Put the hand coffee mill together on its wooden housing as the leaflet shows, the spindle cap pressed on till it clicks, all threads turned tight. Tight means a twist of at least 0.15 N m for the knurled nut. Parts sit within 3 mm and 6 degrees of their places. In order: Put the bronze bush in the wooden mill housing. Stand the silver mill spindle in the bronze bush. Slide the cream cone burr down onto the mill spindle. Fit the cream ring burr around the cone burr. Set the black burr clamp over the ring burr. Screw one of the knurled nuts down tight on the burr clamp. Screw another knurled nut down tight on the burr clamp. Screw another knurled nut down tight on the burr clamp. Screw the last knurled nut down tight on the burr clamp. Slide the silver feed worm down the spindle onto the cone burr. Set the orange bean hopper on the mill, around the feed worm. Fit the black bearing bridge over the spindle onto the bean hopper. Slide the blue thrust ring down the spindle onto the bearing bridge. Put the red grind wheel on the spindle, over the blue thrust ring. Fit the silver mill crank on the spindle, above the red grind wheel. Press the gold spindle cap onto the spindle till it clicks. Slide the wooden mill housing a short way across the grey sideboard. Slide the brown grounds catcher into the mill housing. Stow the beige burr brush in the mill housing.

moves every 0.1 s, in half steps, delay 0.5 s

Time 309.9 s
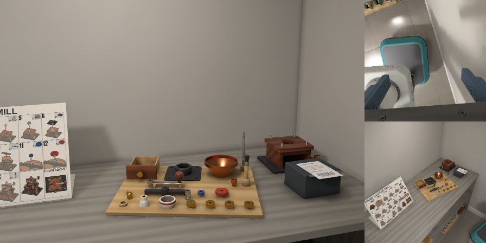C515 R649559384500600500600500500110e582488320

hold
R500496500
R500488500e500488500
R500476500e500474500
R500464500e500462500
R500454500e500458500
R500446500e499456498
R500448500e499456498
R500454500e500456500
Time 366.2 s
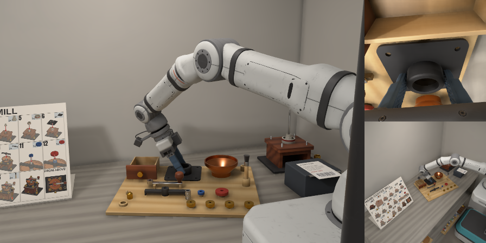C515 R500619530547588496507500600056e522522467

R580426518499492498500
R595440521499492498500
R601450525500490500500
R603458525500490500500
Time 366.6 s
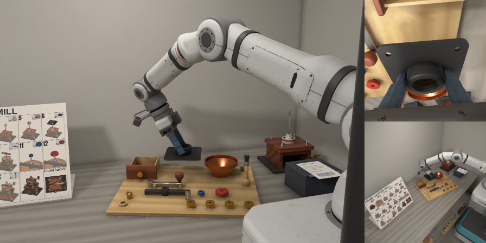C515 R501599530547588497507499600056e525509464

R606462526500490500500
R606464526499490498500
R608464525500490497500
R608466525502490499500
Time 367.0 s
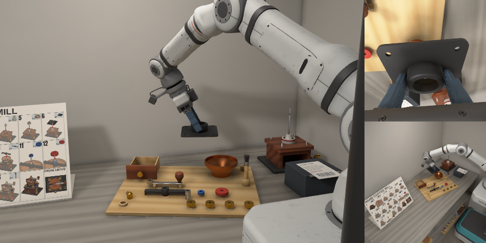C515 R517583534547588499502500600056e535493463

R608470525500490500500
R608474525500492500500
R609478526502492499500
R609484526502492499500
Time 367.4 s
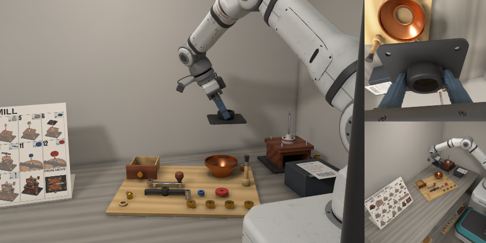C515 R542574540547588503493500600056e551481462

R609490526500492500500
R601504525499494498500
R584514520
R554518512502498499500
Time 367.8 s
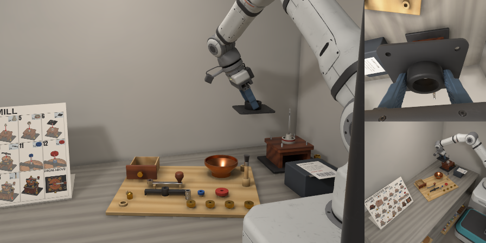C515 R562569545546589506487500599056e560476461

R528520507
R508540501
R500564500
R498582501
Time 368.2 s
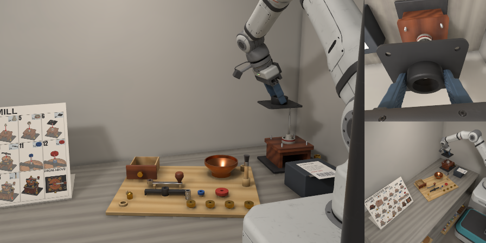C515 R587568550546588508482500598056e573476463

R500584500
R502570499
R499548498
R499524498
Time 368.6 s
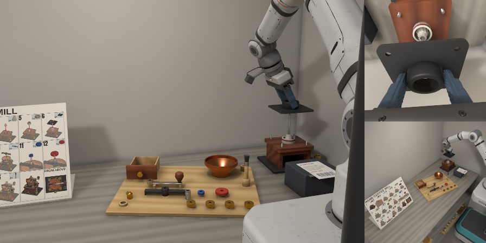C515 R593574552546588509481500598056e574477465

hold
hold
hold
R500506500
